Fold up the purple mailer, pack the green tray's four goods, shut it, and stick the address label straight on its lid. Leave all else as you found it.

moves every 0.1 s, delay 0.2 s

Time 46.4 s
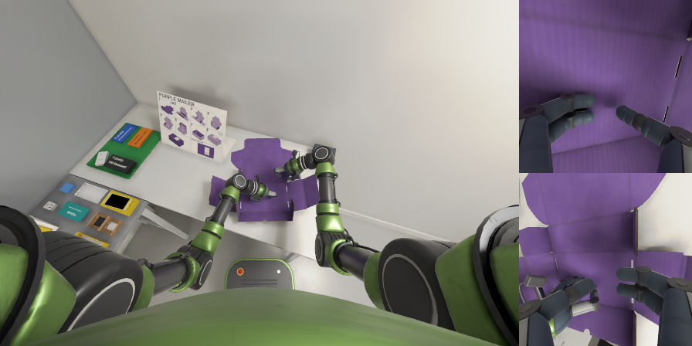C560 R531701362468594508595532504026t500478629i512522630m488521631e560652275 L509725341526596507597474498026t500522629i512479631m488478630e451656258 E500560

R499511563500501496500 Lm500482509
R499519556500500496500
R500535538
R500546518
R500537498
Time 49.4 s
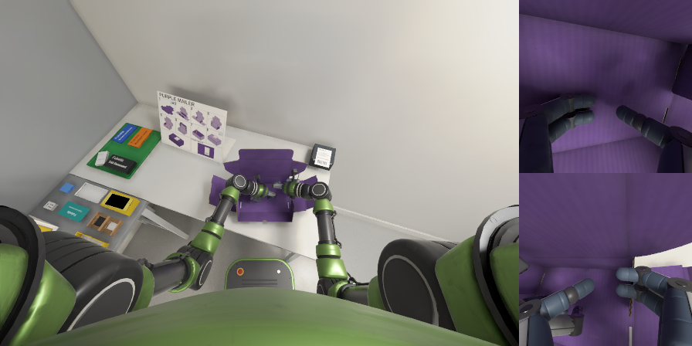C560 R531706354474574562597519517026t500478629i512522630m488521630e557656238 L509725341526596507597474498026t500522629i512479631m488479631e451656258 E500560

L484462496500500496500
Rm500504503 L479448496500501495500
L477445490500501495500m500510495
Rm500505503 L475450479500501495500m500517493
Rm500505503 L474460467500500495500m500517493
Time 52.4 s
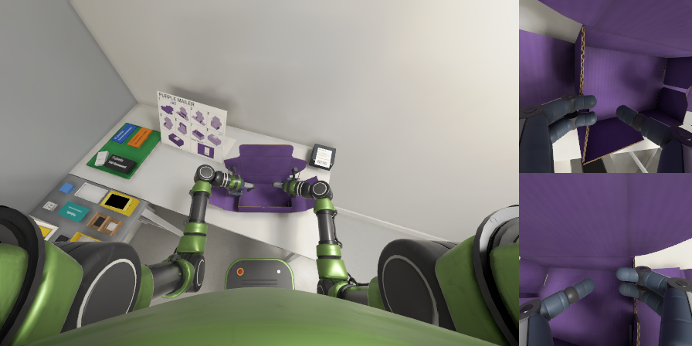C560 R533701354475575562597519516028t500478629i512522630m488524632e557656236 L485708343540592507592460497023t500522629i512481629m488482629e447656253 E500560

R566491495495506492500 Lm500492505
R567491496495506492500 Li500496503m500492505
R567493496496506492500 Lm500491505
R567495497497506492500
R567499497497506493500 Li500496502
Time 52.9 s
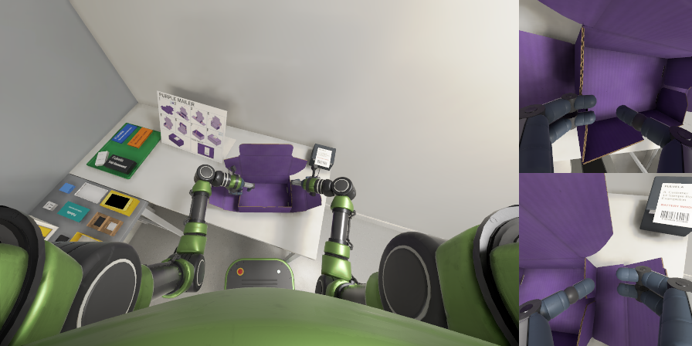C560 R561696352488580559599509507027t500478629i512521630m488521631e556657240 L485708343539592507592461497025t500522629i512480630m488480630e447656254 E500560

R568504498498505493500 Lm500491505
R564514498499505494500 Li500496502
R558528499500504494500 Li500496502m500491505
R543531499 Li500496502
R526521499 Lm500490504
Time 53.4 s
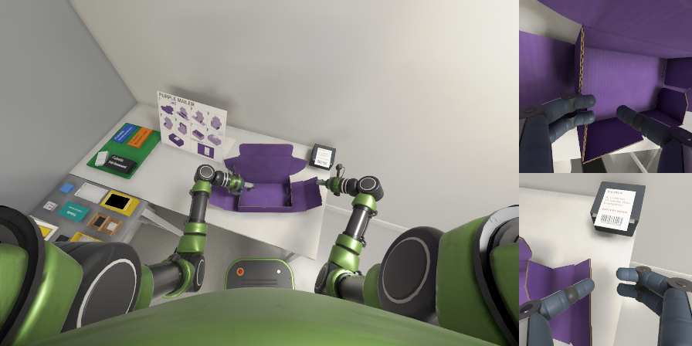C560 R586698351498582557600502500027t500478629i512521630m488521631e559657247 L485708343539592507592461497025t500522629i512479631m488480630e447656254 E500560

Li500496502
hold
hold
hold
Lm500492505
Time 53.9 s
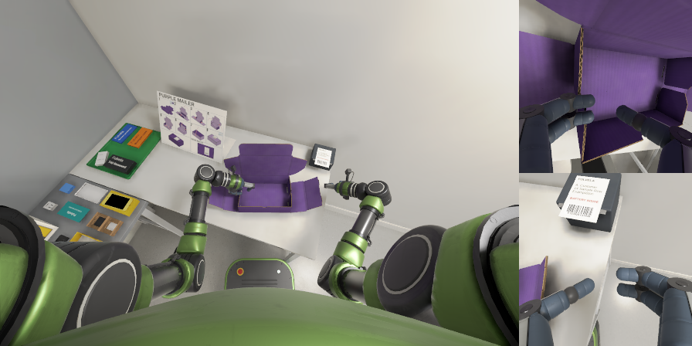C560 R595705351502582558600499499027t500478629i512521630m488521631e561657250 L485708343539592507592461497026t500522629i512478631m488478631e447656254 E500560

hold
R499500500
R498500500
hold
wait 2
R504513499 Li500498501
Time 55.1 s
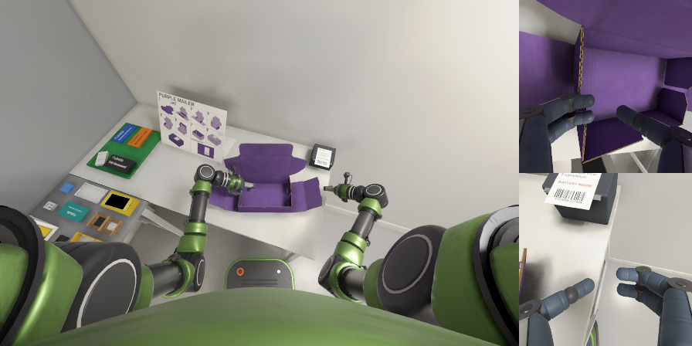C560 R596715351503582557600498498027t500478629i512521630m488521631e562656250 L485708343539592507592461497026t500522629i512479631m488479631e447656254 E500560

R460505500500497504500
R458489501500496506500
R457477501501495508500
R455473501501494509500
R452473501501493511500
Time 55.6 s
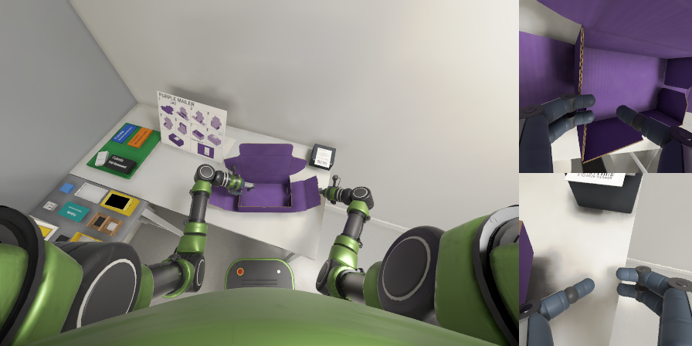C560 R582717351496582557600504502027t500478629i512521630m488521631e559657247 L485708343539592507592461497026t500522629i512480631m488478631e447656254 E500560

R448476502500491512500
R443481502500490514500t500500501
R440485502500489516500 Li500496501m500493503
R440486502501487518500 Li500496502
R443486503501487518500 Li500495502m500494503
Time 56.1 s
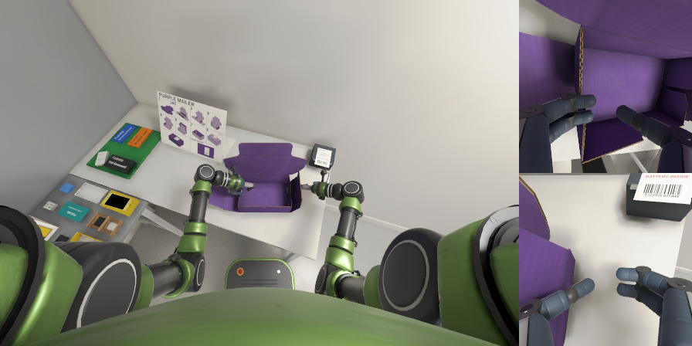C560 R557707352472579555596524515026t500478630i512521630m488521631e557657245 L485708343539592507592461497026t500522629i512480630m488478631e447656254 E500560

R449489502501489516500
R457494501500492511500
R471501500500499502500t500499500 Lm500495503
R484508498500505493500 Li500495503
R493514497500509487500t500495502
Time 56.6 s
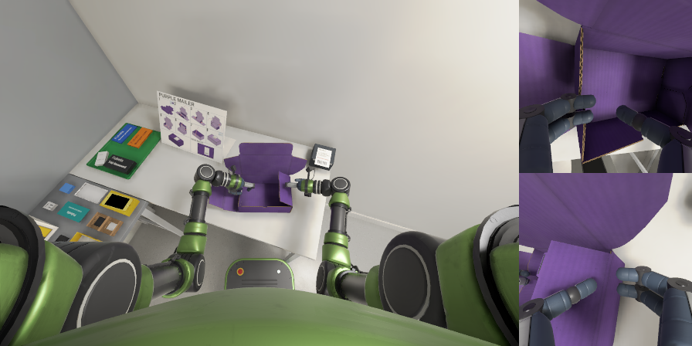C560 R538704353454573551589538525023t500481628i512521630m488521631e558657247 L485708343539592507592461497026t500522629i512480630m488478631e447656254 E500560

R497519497500510485500t500495502 Li500494503m500496502
R500525498t500495502
R501530498500503496500t500496502
R503534500500498503500
R504535501500494508500
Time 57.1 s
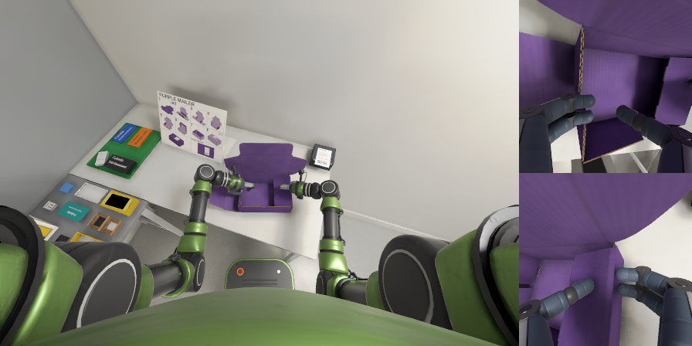C560 R538713352469578554595526517029t500475630i512521630m488521631e557657242 L485708343539592507592461497026t500522629i512479630m488478631e447656254 E500560

R504532501501493509500t500501500
R504529501501495508500t500504498i500498499m500498499 Lm500496502
R503522500t500508496i500496499m500495498
R502515500500499502500t500512494i500494497m500493497
R502512499500500499500t500510496i500495498 Li500496503
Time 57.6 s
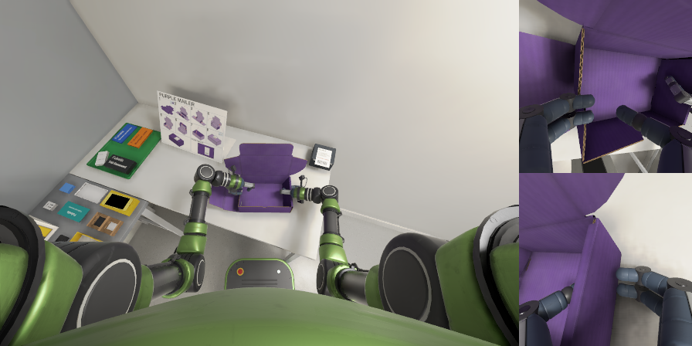C560 R538723353457574552590536524027t500475629i512519630m488519630e559657250 L485708343539592508592461497027t500522629i512478631m488478631e447656254 E500560

R502510499500501498500t500503500i500503501m500503501
R502503498500502496500
R503495498501504493500t500504499i500500501m500499500
R502493498502506491500t500512493i500492497m500492497
R502493498502507490500t500516491i500489495m500489495 Lm500496503
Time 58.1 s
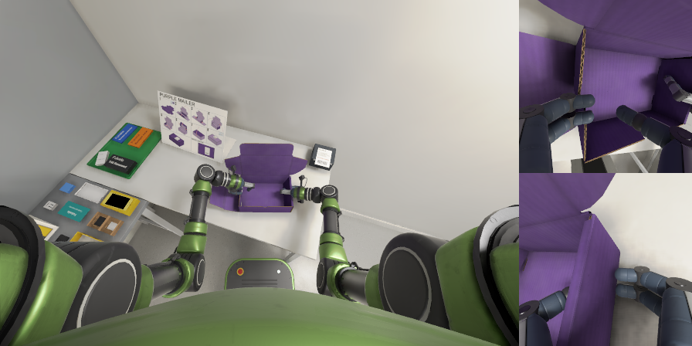C560 R539723353462577551592532521029t500474630i512520630m488520630e559657249 L485708343539592507592461497026t500522629i512479631m488479630e447656254 E500560

R502495499502506492500t500519488i500487494m500487494
R502497499501503496500t500519488i500486493m500486493
R502497500501500500500t500519489i500485493m500485493 Lm500496503
R502497500501498503500
R502498500501497504500i500485492m500485492
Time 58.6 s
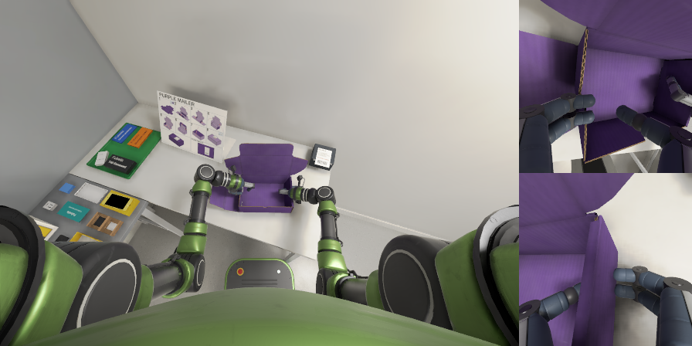C560 R539722352473579555596523515022t500479627i512518630m488517630e558657243 L485708343539592507592461497026t500522629i512479631m488479631e447656254 E500560

R501498500501497504500
R500499500500498502500t500515491
R500499500500500500500 Lm500495503
hold
R500499499t500515492i500484492m500484492
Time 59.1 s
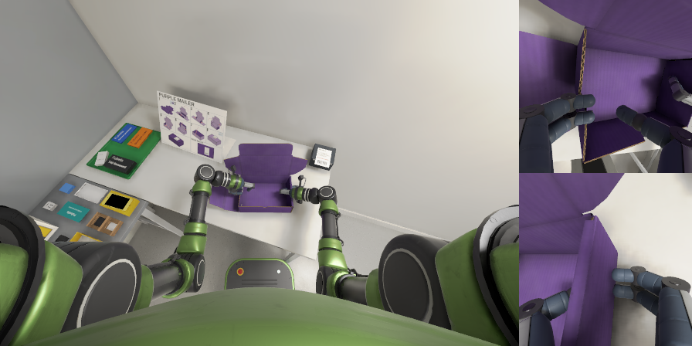C560 R539721352469578554595526517016t500482626i512516630m488516629e557657244 L485708343539592507592461497026t500522629i512479631m488480631e447656254 E500560

hold
Rt500513493i500486492m500485492
Rt500509497i500489494m500488494 Lm500494503
Rt500508497
R500499499500500499500t500505499i500492496m500492496
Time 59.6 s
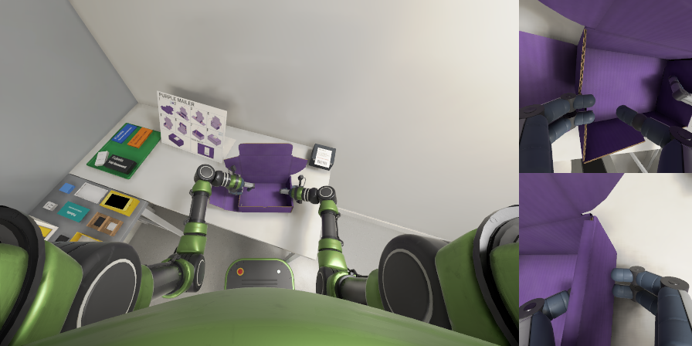C560 R539721352470578555595525516015t500483627i512515630m488515630e557657244 L485708343539592507592461497026t500522629i512479631m488479631e447656254 E500560

R500500500500502497500t500504499i500493496m500493496 Li500495502
R500501500500503495500t500503500i500495497m500494497
R500500500500503495500t500499501i500498498m500497498
R500500499500502496500t500503499i500495497m500494497 Li500496502m500494503
Rt500509495i500492495m500491495
R499500500500499501500t500511494i500492496
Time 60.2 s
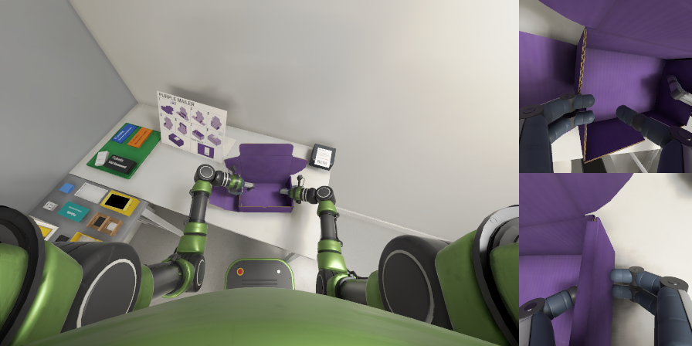C560 R540722352477580555597519513015t500482628i512513629m488513629e557657242 L485708343539592507592461497026t500522629i512478631m488479631e447656254 E500560

R499499500500498503500t500512495i500490496m500490495
R499499500500496505500t500512494i500489495m500489494
R499498500500495507500t500513492i500488494m500487493 Li500497502
R499498500500496507500t500515491i500487493m500486492 Lm500494503
R499499500500498503500t500514491i500487493m500486492
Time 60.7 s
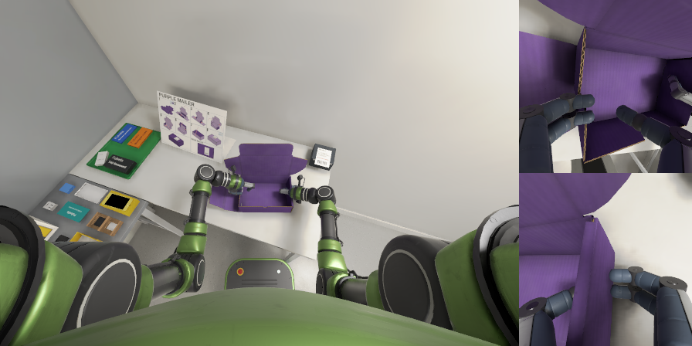C560 R540721352471579554596524517009t500485627i512512628m488512628e557657244 L485708343539592507592461497026t500522629i512478631m488479631e447656254 E500560

R498499499501500500500t500514492i500485493m500484492
hold
hold
R498499499500499501500
hold
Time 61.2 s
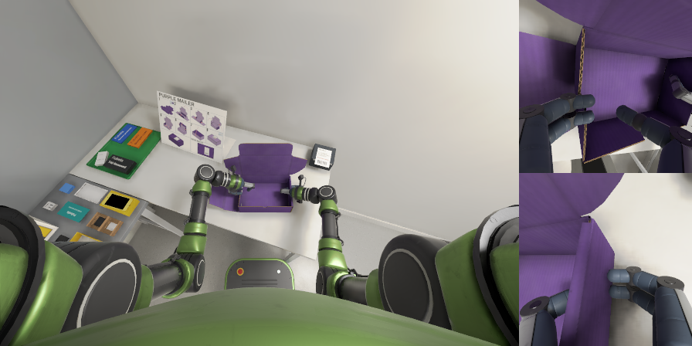C560 R540721352471578555596524516007t500486628i512511629m488511629e557657244 L485708343539592507592461497026t500522629i512479631m488479631e447656254 E500560

hold
R497505500500496506500t500513492i500488493m500487492
R497510502500492510500t500509495i500490495m500489494 Lm500493503
R498514502500491512500t500506497i500492496m500491495
R498516501500492511500t500504498i500495498m500494497 Lm500494503
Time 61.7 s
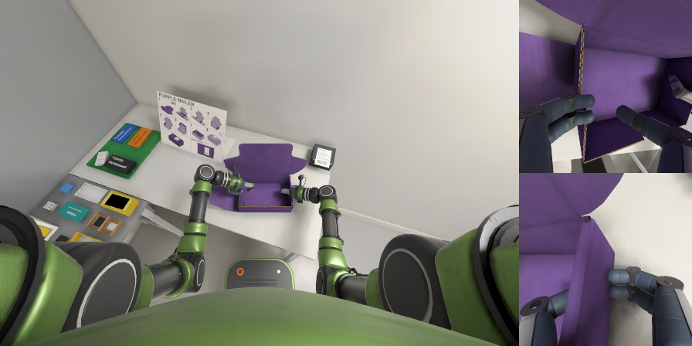C560 R540722353466577553594528519008t500486628i512511628m488511628e558657247 L485708343539592507592461497026t500522629i512479631m488479631e447656254 E500560

R499517500t500502499i500497500m500497500
R499518500501495507500t500499500i500500501m500500501 Li500497502
R499517500t500497500i500501502m500501502
Ri500502501m500501501
Lm500496503
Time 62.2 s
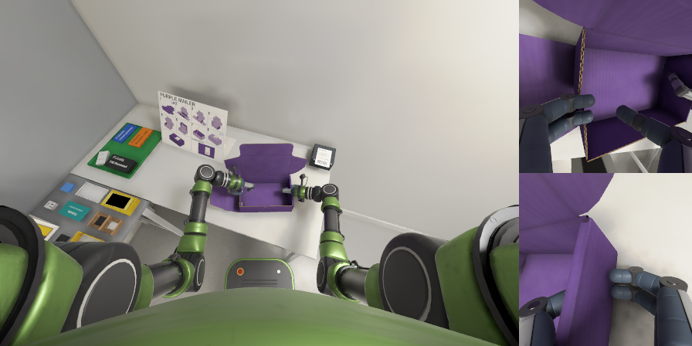C560 R540723355460576551591534522014t500483629i512514628m488514629e560657253 L485708344539592507592461497027t500522629i512479631m488478631e448656255 E500560

Rt500496500i500504500m500504500
Rt500496501i500506501m500505501 Lm500496502
R501512500t500496501i500507501m500506501
R501502500503497504500t500497500i500504501 Lm500496502
R501493500503496506500t500499500i500501501m500505501
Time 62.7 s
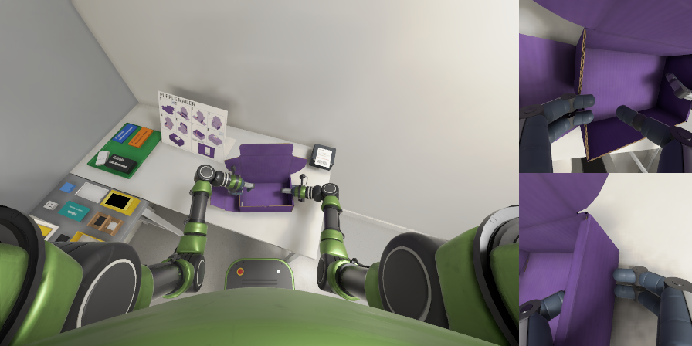C560 R540723354457576549590536524026t500476629i512520630m488518629e560656254 L485708344539592508592461497026t500522629i512479631m488478631e448656255 E500560

R501490501504493510500
R501492502504491513500m500502501 Li500496502
R500499501502493511500t500501500m500499500
R498507500501495507500t500502500
R497511499 Lm500497502
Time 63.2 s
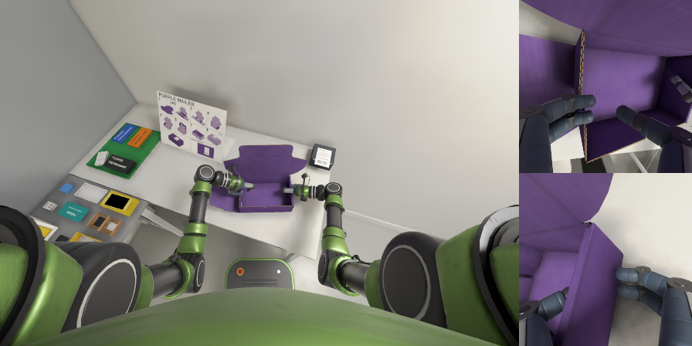C560 R538721354444568547583546532029t500476629i512521631m488522631e561656257 L485708343539592507592461497026t500522629i512480630m488478631e447656253 E500560

R497511499t500502500
R497511499t500503500m500501501 Li500496502
Li500496502
Rm500501502 Lm500497503
Rt500503500
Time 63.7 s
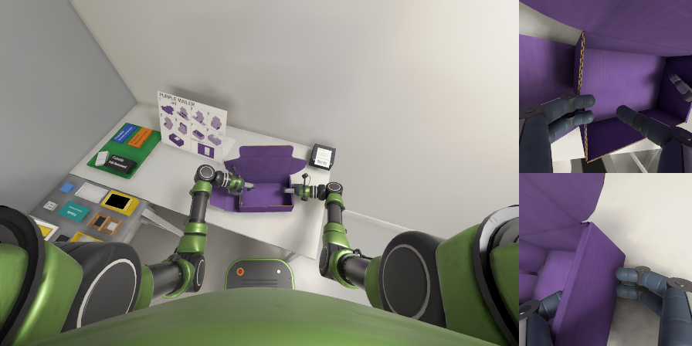C560 R539722355442568546582547534027t500476629i512521631m488520629e563655261 L485708344539592507592461497026t500522629i512479631m488479631e447656255 E500560

Rt500504500
Rm500502502
Rm500502502 L501495499
L501476499
Rm500502502 L492467502503500501500i500498501
R497511499501500502500t500503500 L476470506510498505500i500502499m500501499
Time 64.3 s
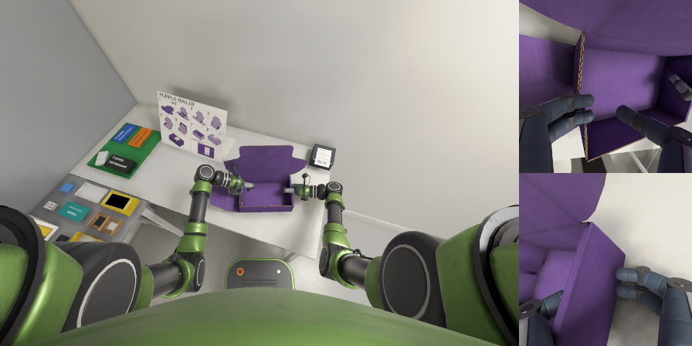C560 R539722354443568546582547533026t500477630i512521631m488520630e562655261 L485706343539592507592461497029t500522629i512476632m488477633e447656254 E500560

L462483508515497509500m500502497
R497511498m500503502 L454491510519496511500i500503498
L452494511520496512500i500502499m500502498
L452495512520495513500
L452496511520495513500
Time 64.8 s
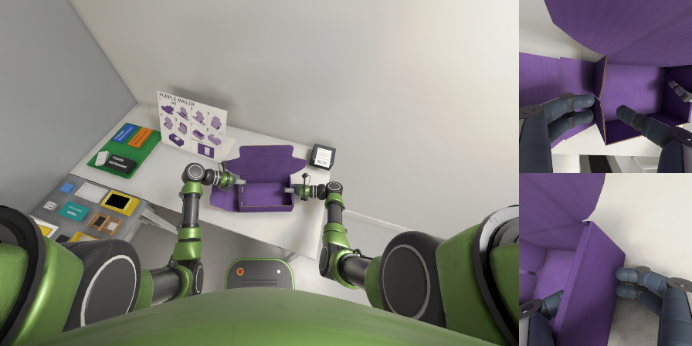C560 R539722354443568546582547533025t500478630i512521631m488520631e563655261 L471697347529592527596472494027t500522629i512478631m488478630e447657247 E500560

Rt500503499 L451496511520495514500
Rm500504502 L449497510519495513500
L446498509516495512500
L442501507511495510500
Rt500502500 L437505504506496509500
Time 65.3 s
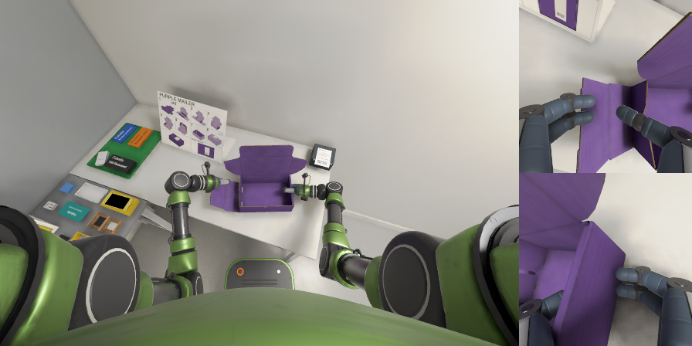C560 R539722354443568546582547533025t500478629i512521631m488520631e563655261 L449696351510584553600491496026t500522629i512479631m488479630e449657240 E500560

L437515502502496507500
Rt500501500 L441528500500497506500
L455531500500497504500
Rm500505502 L474523500
hold
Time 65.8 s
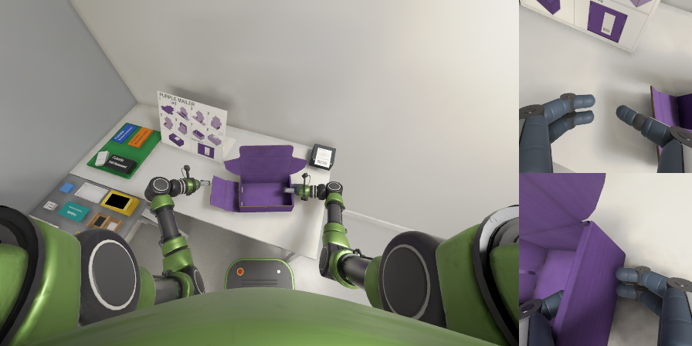C560 R539722354443568546582547533026t500478629i512521631m488520631e563655261 L423704352499581558600501500026t500522629i512479631m488479630e448657244 E500560

hold
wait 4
L501501501
hold
hold
L503510497499499500500
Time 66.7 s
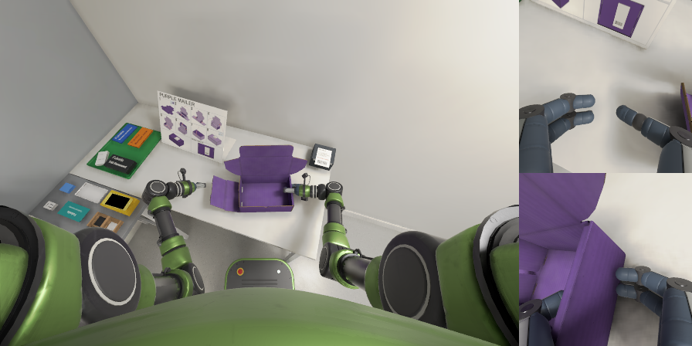C560 R539722354443568546582547533026t500478630i512521631m488520631e563655261 L422705352498581558600502501026t500522629i512479631m488479630e447657245 E500560

Rm500506502 L505520493499498500500
L507528493
L508529496500499499500
L516522499500501498500
Rt500501500 L526514501500502497500
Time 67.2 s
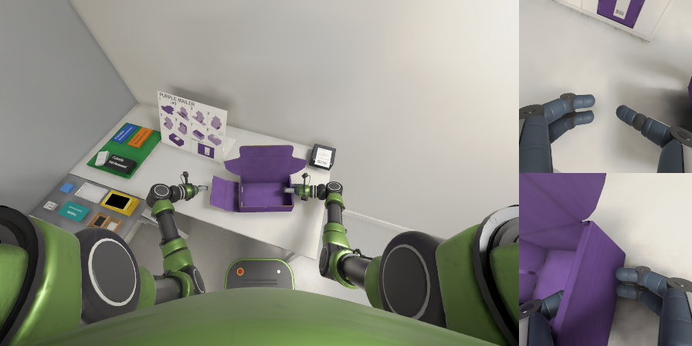C560 R539722354443568546582547533026t500478630i512521631m488521631e563655261 L423713350497582557600502503026t500522629i512479631m488479630e448657243 E500560

L533507502501503496500
Rm500506503 L538503502500503495500
L540493502500504494500
L544483502500506492500
L548478503501507490500
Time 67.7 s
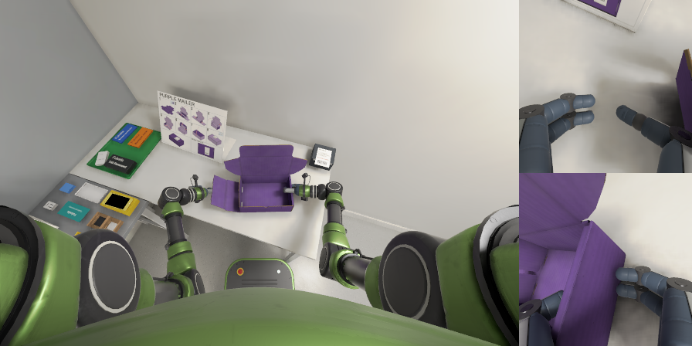C560 R539722354443568546582547533026t500478630i512521631m488521631e563655261 L438715351505582558600495499026t500522629i512479631m488479630e449657241 E500560

L552479503500508488500
L556483503500510486500
L559486504500511484500t500501501
L560487504501513482500
L558487504501513482500
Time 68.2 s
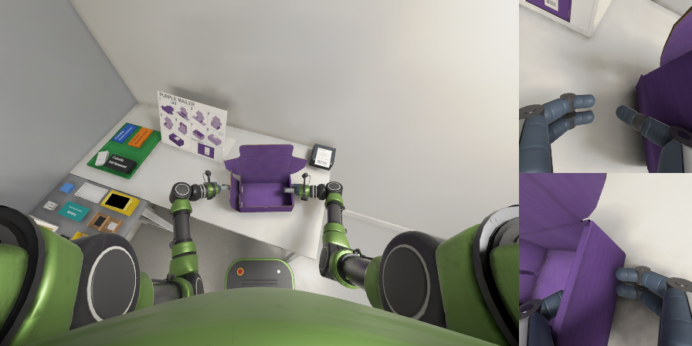C560 R539722354443568546582547533026t500478630i512521631m488521631e563655261 L458708352524579556597479488026t500522629i512479631m488479630e449657240 E500560

L551489504501511484500
L543494503500507489500
Rt500502499 L529502501500501498500
L516508500499495507500
L507515499500491513500t500505502
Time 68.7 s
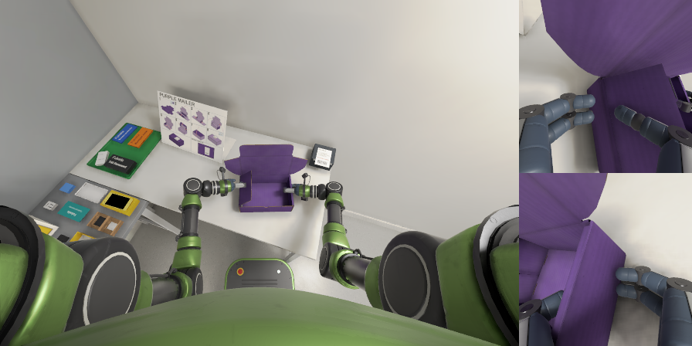C560 R539722354443568546582547533026t500478630i512521631m488521631e563655261 L479704353545572552589462475023t500519628i512479631m488479630e448657244 E500560

Rt500501500 L502520498500490514500
L500526499500493510500t500505502
L499531500500497504500t500504502
L498535501500503497500
Rm500507503 L497536501500506492500t500501501
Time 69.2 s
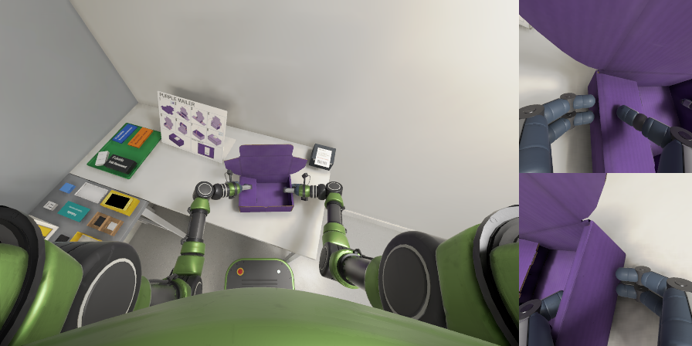C560 R539722355443568546582547533026t500478629i512521631m488520631e562655261 L480711353530577556595474484029t500524630i512479631m488479630e447657240 E500560

L496534501500507491500t500499501
L495530502500505493500t500497500
L496523502500503496500t500496499
L498516501t500495499
Rt500501501 L498514500500500501500t500494498
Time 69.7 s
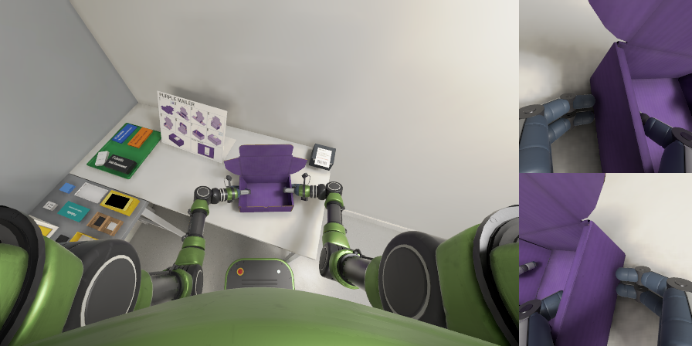C560 R539722355443568546582547533026t500478629i512521631m488520631e562655261 L480723353542573553591465477031t500527631i512479631m488479630e447657248 E500560

L497512500500499502500t500493498
L497505499500496506500m500500501
Rt500502500 L497498499501493510500t500496498
Rm500507502 L497496499502492512500t500491496i500504499m500503499
Rt500503499 L497496499502492512500t500486492i500508496m500508496
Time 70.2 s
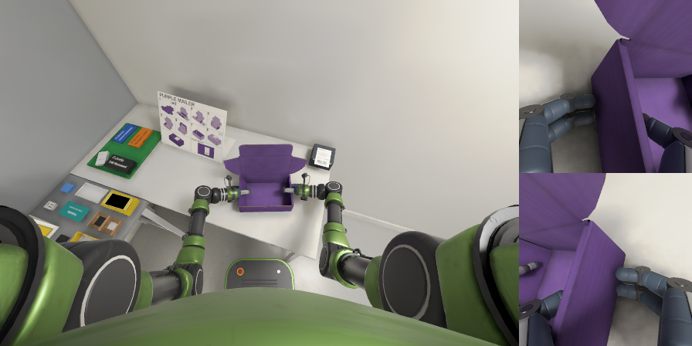C560 R538722355443568546582547533027t500477630i512521631m488520631e562655261 L479723353533577554594471483031t500527631i512479631m488479631e447657246 E500560

L497497499501494510500t500480488i500512494m500512494
L497499500501495506500t500481488i500511494m500511494
L497499501501498503500t500482489i500510495
L497500502501500500500t500481489i500512495m500511495
L497499502501502497500t500482489
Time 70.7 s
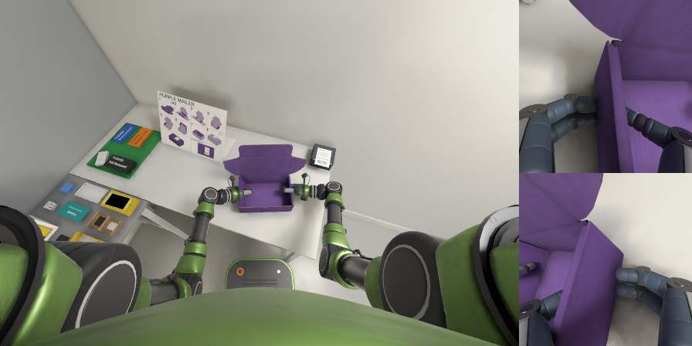C560 R538722355443568546582546533027t500477630i512521631m488521631e562655260 L479722352521580556598482489021t500522628i512483629m488484628e447657240 E500560

Rt500503499 L497499502501503496500i500512494
L497498502500505494500t500483490
L499498502500506493500t500483491i500513494m500512495
L499499502500504495500
Rt500502500 L500499501501501498500t500486493i500513494m500513495
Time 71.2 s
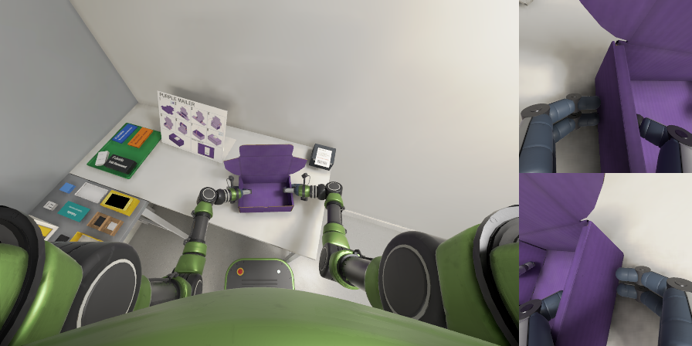C560 R539722354443568546582547533026t500478629i512521631m488521631e562655260 L479722352528578556596476485011t500515625i512486628m488487627e447657242 E500560

L499499500501500500500i500514493m500514494
hold
L500499500
Rt500502500 Lt500487493i500515492m500514493
Rm500506502
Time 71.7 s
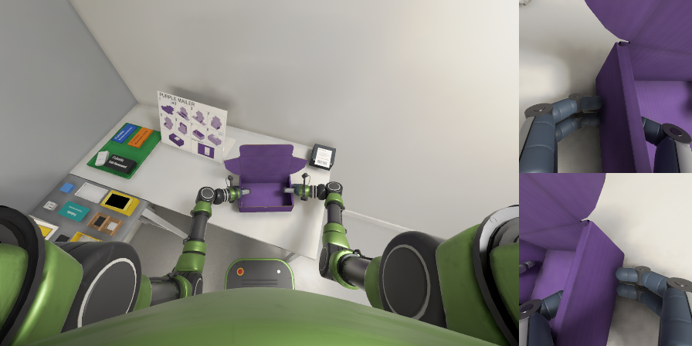C560 R539722354443568546582547533026t500478629i512521631m488521631e562655260 L478722352528578556596476485007t500513626i512488628m488488628e448657242 E500560

Rt500502501
hold
Rm500506503 L501503501500503496500t500489493i500513492m500512493
L501508502500506492500t500491495i500511494m500511494
L502512503500508489500t500493497i500510495m500510495
Rt500502499 L501515502500508488500t500494497i500508496m500508496
Rm500505502 L501518502500507490500t500497498i500505498m500505498
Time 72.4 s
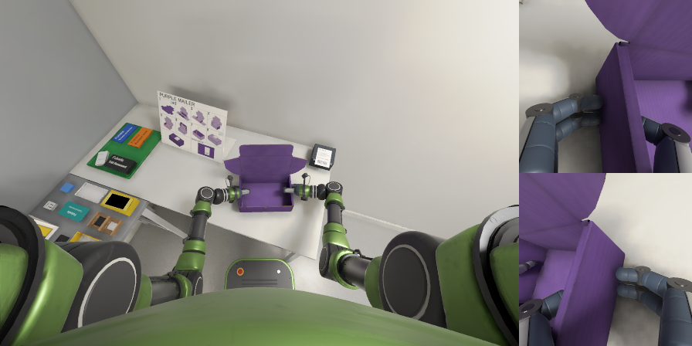C560 R539722355443568546582546533026t500478630i512521631m488521631e562655261 L479722353534577555594471482008t500513628i512488629m488488629e447657245 E500560

L501519500t500500499i500501500m500502500
Lt500502500i500499501m500500501
L500518499t500503500i500498501m500499501
Rm500504501 L499517499502505495500
L499516499
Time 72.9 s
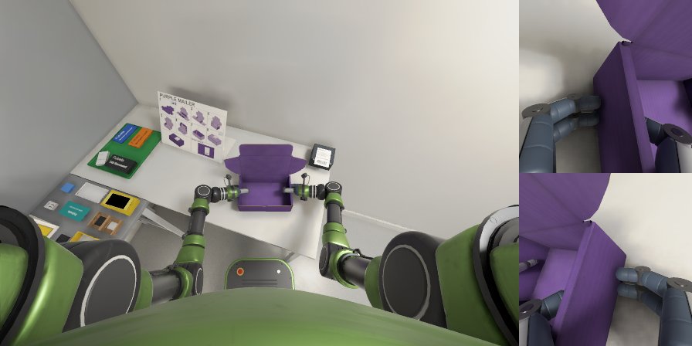C560 R538722355443568546582546534027t500477630i512521631m488522631e562655262 L479723355539576553592467480014t500516628i512485629m488485629e447657250 E500560

Lt500504500i500495500m500496500
L499515499t500505501i500494501m500495501
Rt500503499 L499509499i500494501m500494501
L498500499503502498500t500503502i500497502m500495502
Rm500503501 L498495499i500500501
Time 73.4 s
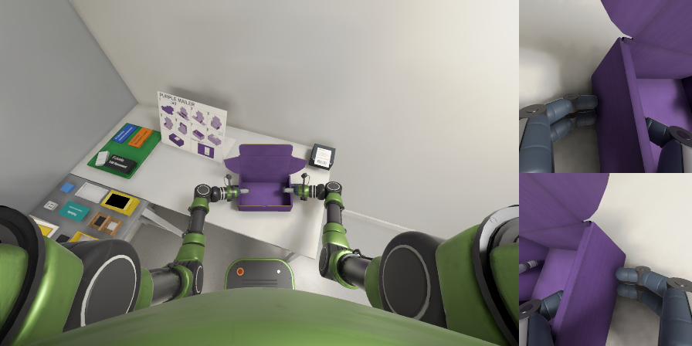C560 R538722355443568546582546533027t500477630i512521631m488521631e562656261 L479723355541576551591465479025t500523628i512480630m488481629e447657250 E500560

L499495499504501499500
Lm500501500
Rt500503500 Lt500499500
Rm500503502 L500500501501500499500
Lt500498500
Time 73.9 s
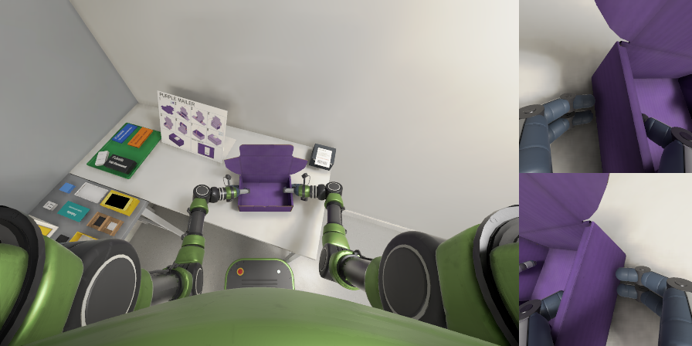C560 R539722354443568546582546533026t500478629i512521631m488521630e563655260 L479721353542574553591465477029t500525630i512479631m488478631e447657247 E500560

hold
Lt500499499
R499509499501501500500t500496500i500505500m500510502 Lt500505499i500495500m500495500
R500506499501503496500t500495500m500511502 L501500500500500501500t500506499
R500502499501505492500t500495500i500505500m500512502 L501499500t500507500i500495500
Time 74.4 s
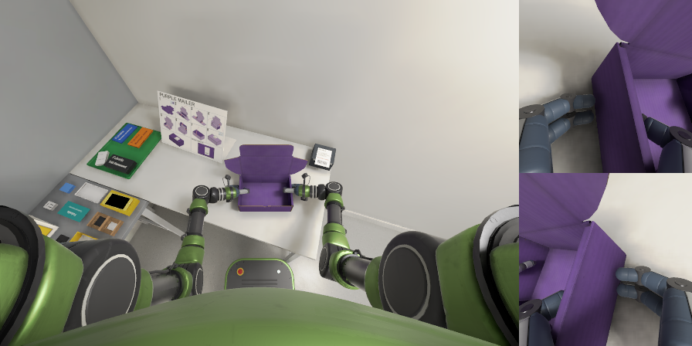C560 R539722354443568546582546533027t500477629i512522631m488521631e562655260 L479721353542573553591465477028t500524629i512478631m488478631e447657247 E500560

R501498499501507489500t500497500m500512502 L501498500500499501500t500503500
R501488499502508488500t500498500 L500491499500497503500t500500501
R501474497502509487500 L500477497500495508500t500498500
R501458492502510486500m500497499 L500461492500492512500
R500446487501511485500t500501500m500494498 L500447487500490514500
